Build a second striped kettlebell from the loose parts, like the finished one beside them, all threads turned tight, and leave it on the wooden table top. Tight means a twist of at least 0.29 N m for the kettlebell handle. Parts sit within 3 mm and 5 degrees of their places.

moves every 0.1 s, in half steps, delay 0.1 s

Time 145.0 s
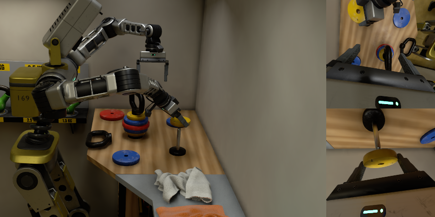C520 R528665667559575531453500588088e474598586 L494627690503598479401500485110e439580750

R496510499
R498516499
R498520499
R500522498
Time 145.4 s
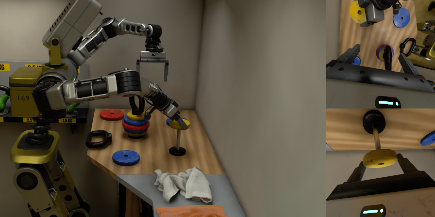C520 R528669666559575531453500588088e475600586 L494627690503598479401500485110e439580750

R498536500
R498552500
R500566498
R500568500e508540515
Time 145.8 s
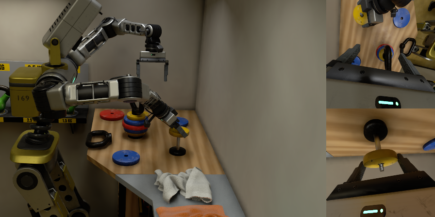C520 R528679666559575531453500588088e476605587 L494627690503598479401500485110e439580750

R500566500
R500558498
R500544498
R500530500500500498522
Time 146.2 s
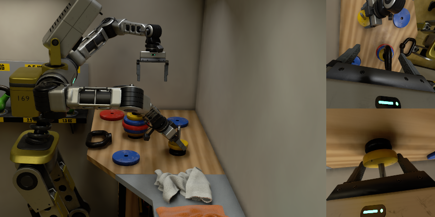C520 R528694666559575531453500588088e477615590 L494627690503598479401500485110e439580750

R500514500
hold
hold
hold
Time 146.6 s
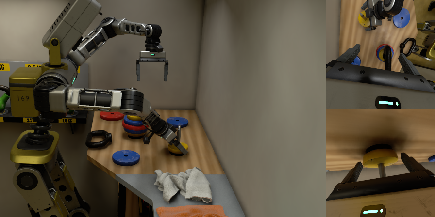C520 R528696666559574531453500588110e478618590 L494627690503598479401500485110e439580750

hold
R498500500
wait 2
R488478494 L513516522500490498497
R476454487 L527536547499482494492
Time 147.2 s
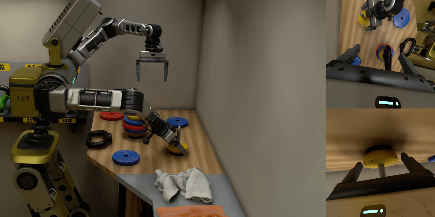C520 R528696666559574531453500588110e478618590 L494628691504598479401500484109e439580750

R480436476 L538552565496476493500
R493428469 L544558574496470493496
R517434465 L547562577496468493500e485530532
R533448466 L547560577496468491495e488528527
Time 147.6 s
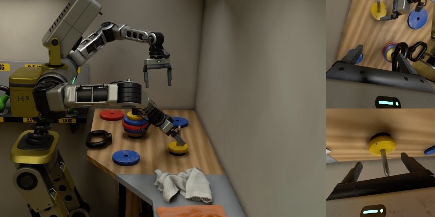C520 R525682661559574531453500588110e476609583 L503639706513597479407505465098e436586757

R526470478 L547562577494468491500e488532527
L547562579494468491496
R502500500 L547562579494468491500
L547560577491468490495
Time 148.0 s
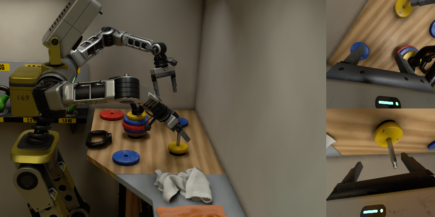C520 R529676657559574531453500588110e474603579 L513653723524595479418508443089e434593763

L547560577489470490500
L545562578489470490496e503550514
L545562578489470490500
L547562577488470491495
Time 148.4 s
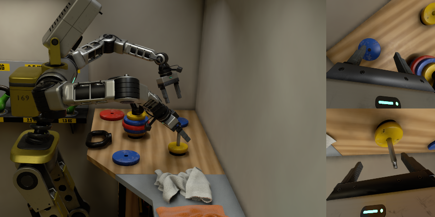C520 R529676657559574531453500588110e474603579 L523667740536591479435508425080e434603766

L546564575488470491500
L543566570488470491496
L536570555486474491500
L525568537488478493500
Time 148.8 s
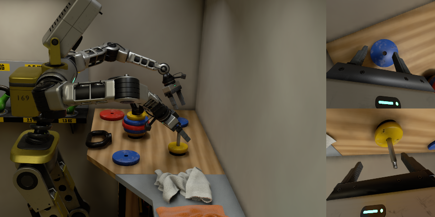C520 R529676657559574531453500588110e474603579 L533682757546586479454503411071e437613766

L513542520493486496500
L505512505
hold
hold
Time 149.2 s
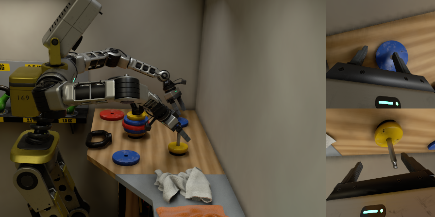C520 R529676657559574531453500588110e474603579 L535689761550584479462500408071e439620765

L500500498
hold
hold
R501500498
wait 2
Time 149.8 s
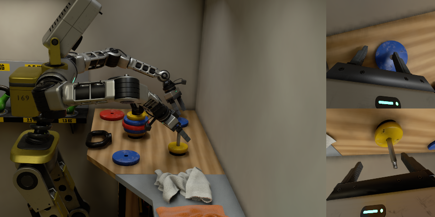C520 R529676657559574531453500588110e474603579 L535689760550584479461500408071e439620765

hold
L497514497
L494528493
L495536495
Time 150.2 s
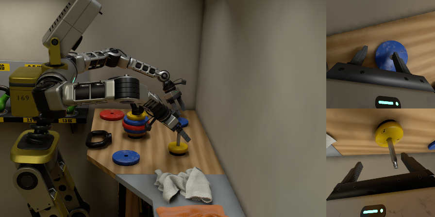C520 R529676656559574531453500588110e474603579 L535690760550584479461500408071e439621765

L500534498
L500528500
L500520500
hold
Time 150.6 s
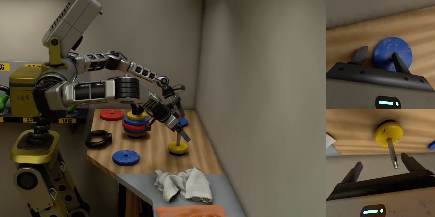C520 R529676656559574531453500588110e474603579 L534697759551584479461500408071e440624764

hold
L500516502
hold
L500516498
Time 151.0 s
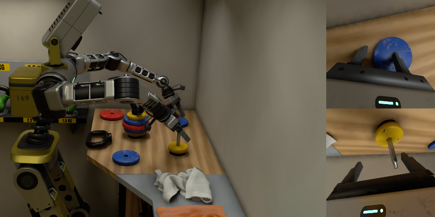C520 R529676656559574531453500588110e474603579 L534697759551583478461499408071e440625764

L498516484502504501500
L498514466502512501500
L497516441502518501500
L492516422503524503500
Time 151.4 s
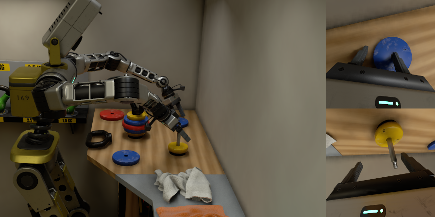C520 R529676657559574531453500588110e474603579 L534697758551583476459499409069e440625764

L487516409503528503500
L482520406503528503500e512494491
L476520405503528503500e512492491
R502502500 L469522404501530504500e512494491
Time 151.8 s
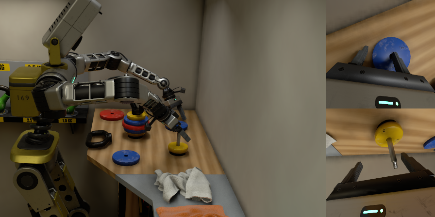C520 R529676657559574531453500588110e474603579 L533696743547583469444501417068e441623763

L466522405501530504500e510498491
L463520410503530503500
L461520419503526503500
L464520434501522504500
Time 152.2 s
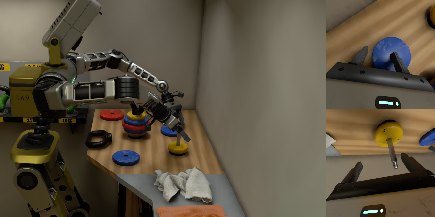C520 R529676657559574531453500588110e474603579 L528696725540583460429501430069e443622762

L475520456501514504500
L484518477503508503500
hold
L490518492
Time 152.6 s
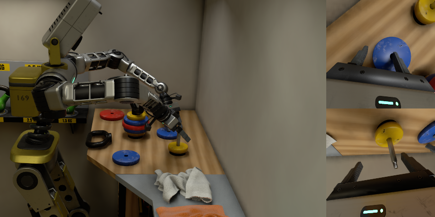C520 R529676657559574531453500588110e474604579 L525697717535583457423500437069e443621762

hold
R500500502502500501500
R496502511510508508500 L493510496
R494504520518518516500 L493500496504504501503
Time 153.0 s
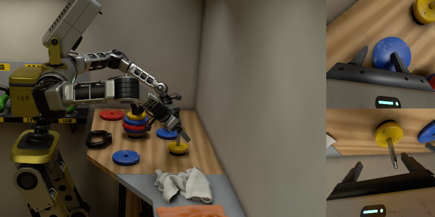C520 R529676657559574532453500588110e474604579 L525697717535583456422500437070e443621762

R494504526521522520500 L493492497504506501500
R494502526521522520500 L493484497
R491502525519522520500 L496478499502506501500
R492502527519522520500 L498480500502506501503
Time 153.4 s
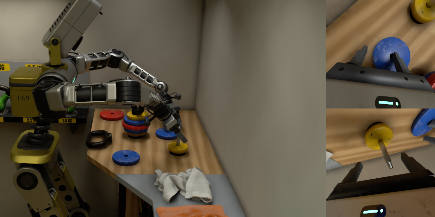C520 R528677662554577534469481593110e475607581 L524695716534584457421500439073e443620762

R492504527519522520500 L499484502502508501500
R493504524519524520500 L497488503502512501503
R491504525519524520500 L497488503500514502500
R492504527519522520500 L497488503500514502500
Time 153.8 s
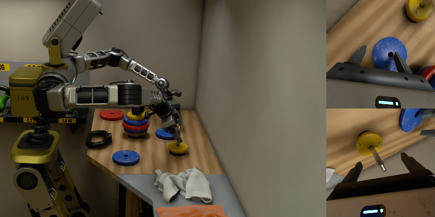C520 R526678667548580537490464593110e476610583 L523691716530585456417501444079e443619762

R492502527517522521500 L497490503502512500500
R492502527517524521500 L497490503502512500505
R491504525517524521500 L497490505500514500500
R493504524516524523500 L497492507500514502500
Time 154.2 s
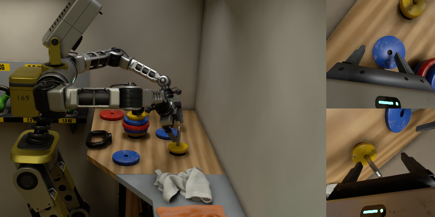C520 R524678673541582540513452587110e477613587 L522689717525585454412501453084e443619762

R493504524516524523500 L496492507502512501500
R492502527515524521500 L496490507502512500505
R492502527515524521500 L496490507500514500500
R494502526513524522500 L496492507500514500503
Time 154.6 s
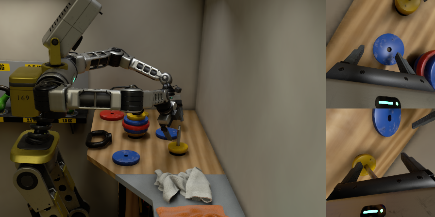C520 R523679679535584542537446576110e478616590 L522686719520586453407501462089e443619762

R493504524514524524500e501508520 L496494507500512500500
R491504525514524524500 L494492508500512502500
R492504527511524522500 L494492510500514502500
R492504527512524524500 L496492509500514500505
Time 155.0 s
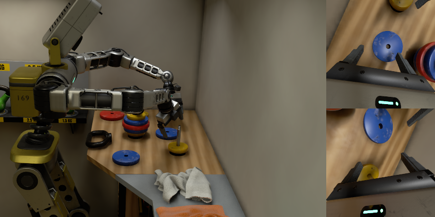C520 R521680685528585545560448561110e478619595 L520685720515586451404500472092e444619761

R492504527512524524500 L496496509498512500500
R493504524512526524500 L496498507498512500503
R493504524510526524500 L496502507500512500500
R493504524510524524500 L496504507500514500500
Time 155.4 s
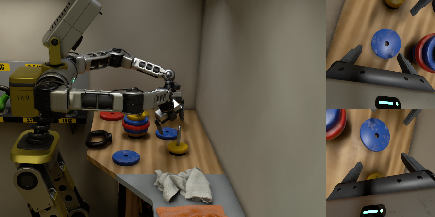C520 R519681690521585548579456543110e477622599 L519683722509585449402500481100e445620760

R491506525509524522500 L496504507498514500500
R493506524509524522500 L495504505498512500505
R491508525508524525500 L495506503498512499500
R493512522506526525500 L497510503498512499500
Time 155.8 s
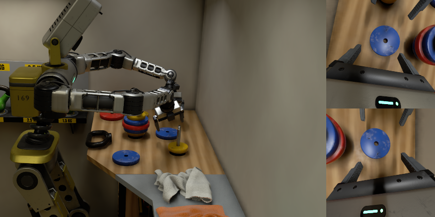C520 R517682696515585551592470524110e477624604 L518684724504585448400499492105e446621759

R494516518508526525500 L498512500498512500500
R495520514508524525500 L500512500498512500505
R497522507506524525500 L498512499498514500500
R499522502505522523500 L498512500498512500500
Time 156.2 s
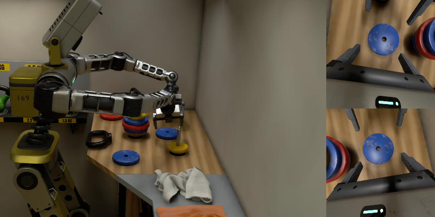C520 R516685700508584553599488504110e476628609 L518687724499584446400500501110e448623757

R498514500503514514500
L500502500500502498500
R498500500500500500500
R500500500
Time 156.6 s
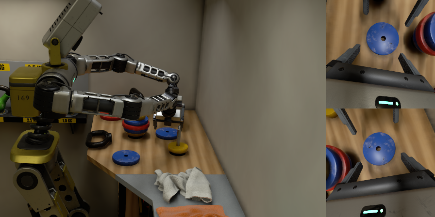C520 R516688700504584554600500493110e475631610 L517688724496584445400500507110e449625755

R500504500 L500502500
R498518499 L497518497
R494534499 L492534494
R496542501 L494542493
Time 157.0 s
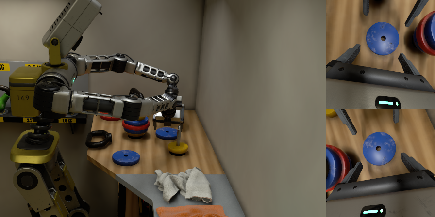C520 R515690700504584554600500493110e475632610 L517690724497584445400501507110e449625755

R499542504 L499542494
R501536504 L499536496
R499526504500500500495 L499526496500500500495
R500512508 L500512492
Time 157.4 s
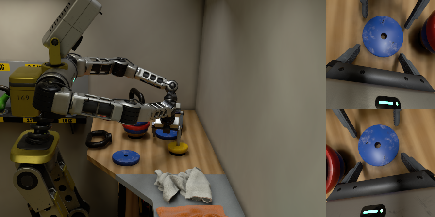C520 R515699701504584554600500493110e473637612 L516699722497584445400500507110e450630754

R501504512500500500488 L499502486502500500488
R499500515 L499500486e504490499
R500500518 L499500480
R501500520
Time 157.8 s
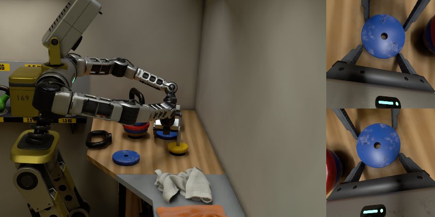C520 R515700702504584554600500493100e472638615 L516700722497585447400501506097e450629754

R501500520504500499492 L499500478
hold
R498500519
hold
hold
